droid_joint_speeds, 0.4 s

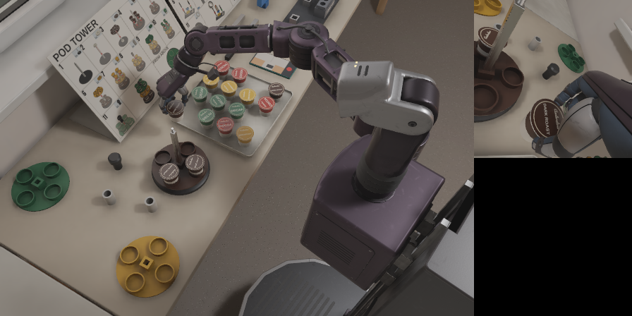R joints 88 28 -97 62 119 -55 -49, 607 -67 123, 1 1 -100, 31 95 1, 25, tips 12 13 104, 12 64 105, 5 38 53, -9 35 48, -18 35 43. Torso joints 596. Base. Camera -1 396 999, 36 -42 -83, -77 -64 0

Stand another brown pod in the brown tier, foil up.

[-0.05, -0.29, -0.04, 0.25, -0.25, 0.20, 0.37, 0.88, 0.000, 0.000, 0.000, 0.000, 0.000, 0.000, 0.000, 0.000, 0.000, 0.000, 0.000, 0.000, 0.000, 0.000, 0.000, -0.002, 0.000, 0.000, 0.000]
